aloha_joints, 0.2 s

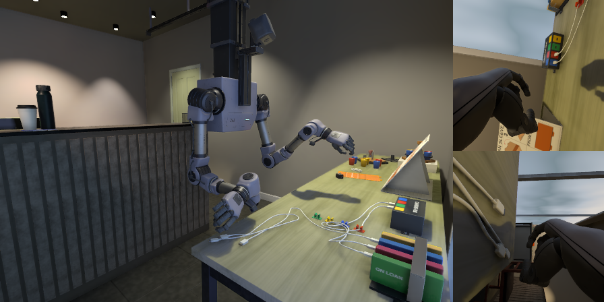R joints -11 -1 100 -72 -85 34, 311 -432 868, -44 -68 -59, 72 -66 22, 13, tips 16 27 109, 23 66 110, 5 44 74, -11 40 66, -27 38 60. L joints 5 10 130 0 -74 -37, 514 350 1030, 47 50 -73, -84 51 -18, 15, tips 15 -26 108, 23 -67 109, 5 -44 74, -11 -40 66, -27 -38 60. Torso joints 470. Base. Camera 805 -929 1239, -65 74 -16, 75 66 0
[0.089, 0.183, 2.267, 0.008, -1.286, -0.648, 0.15, 0.015, -0.026, 0.108, 0.023, -0.067, 0.109, 0.005, -0.044, 0.074, -0.011, -0.040, 0.066, -0.027, -0.038, 0.060, -0.194, -0.025, 1.742, -1.257, -1.477, 0.591, 0.13, 0.016, 0.027, 0.109, 0.023, 0.066, 0.110, 0.005, 0.044, 0.074, -0.011, 0.040, 0.066, -0.027, 0.038, 0.060, 0.470, 0.000, 0.000, 0.000]

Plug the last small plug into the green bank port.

[0.089, 0.183, 2.268, 0.008, -1.286, -0.648, 0.15, 0.015, -0.026, 0.108, 0.023, -0.067, 0.109, 0.005, -0.044, 0.074, -0.011, -0.040, 0.066, -0.027, -0.038, 0.060, -0.195, -0.023, 1.727, -1.252, -1.471, 0.605, 0.13, 0.016, 0.027, 0.109, 0.022, 0.066, 0.110, 0.005, 0.044, 0.073, -0.011, 0.039, 0.066, -0.027, 0.038, 0.060, 0.470, 0.000, 0.000, 0.000]
